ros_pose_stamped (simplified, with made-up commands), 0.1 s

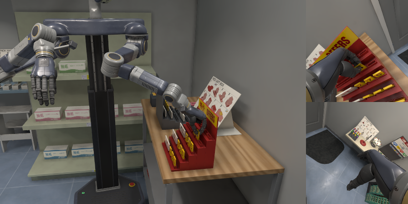R 532 -193 414, 0 0 -100, 100 0 0, 96, tips 15 -12 123, 21 106 124, 4 106 125, -13 107 122, -28 104 102. L 487 422 168, -4 10 -99, -14 -99 -9, 1, tips 16 -39 124, 24 -55 125, 7 -54 125, -10 -43 56, -22 -42 51. Base. Camera 1415 -47 700, -91 24 -35, 25 97 1
right_pose: {position: {x: 0.5322, y: -0.1929, z: 0.4144}, orientation: {x: -0.707, y: -0.707, z: 0.001, w: 0.001}}
right_gripper: {position: 0.0960}
right_thumb: {thumb_x: 0.0149, thumb_y: -0.0120, thumb_z: 0.1231}
right_index: {index_x: 0.0211, index_y: 0.1056, index_z: 0.1242}
right_middle: {middle_x: 0.0039, middle_y: 0.1063, middle_z: 0.1253}
right_ring: {ring_x: -0.0126, ring_y: 0.1067, ring_z: 0.1216}
right_little: {little_x: -0.0282, little_y: 0.1044, little_z: 0.1022}
left_pose: {position: {x: 0.4872, y: 0.4216, z: 0.1684}, orientation: {x: -0.996, y: 0.070, z: 0.023, w: 0.046}}
left_gripper: {position: 0.0005}
left_thumb: {thumb_x: 0.0156, thumb_y: -0.0392, thumb_z: 0.1239}
left_index: {index_x: 0.0241, index_y: -0.0549, index_z: 0.1251}
left_middle: {middle_x: 0.0066, middle_y: -0.0545, middle_z: 0.1252}
left_ring: {ring_x: -0.0100, ring_y: -0.0432, ring_z: 0.0556}
left_little: {little_x: -0.0220, little_y: -0.0421, little_z: 0.0510}
base: {forward: 0.0000, left: 0.0000, turn_left: 0.000}

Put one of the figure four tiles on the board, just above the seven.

right_pose: {position: {x: 0.5320, y: -0.1932, z: 0.4144}, orientation: {x: -0.707, y: -0.707, z: 0.000, w: 0.001}}
left_pose: {position: {x: 0.4865, y: 0.4218, z: 0.1610}, orientation: {x: -0.996, y: 0.070, z: 0.023, w: 0.047}}
left_gripper: {position: 0.0000}
left_thumb: {thumb_x: 0.0171, thumb_y: -0.0499, thumb_z: 0.1200}
left_index: {index_x: 0.0229, index_y: -0.0497, index_z: 0.1231}
left_middle: {middle_x: 0.0061, middle_y: -0.0492, middle_z: 0.1227}
left_ring: {ring_x: -0.0101, ring_y: -0.0434, ring_z: 0.0553}
left_little: {little_x: -0.0216, little_y: -0.0421, little_z: 0.0511}
base: {forward: 0.0000, left: 0.0001, turn_left: 0.000}
